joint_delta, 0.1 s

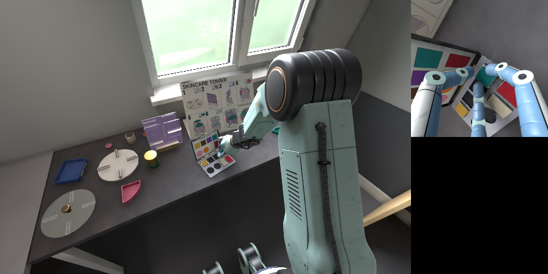R joints 19 26 117 97 18 59, 511 -123 36, 52 9 -85, -83 -15 -53, 23, tips 0 -17 146, 18 8 146, -19 9 147. Torso joints 166. Base. Camera 54 176 669, 64 -29 -71, -41 -91 0

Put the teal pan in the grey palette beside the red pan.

R501504500510501489485t500500500i496500499m504500499
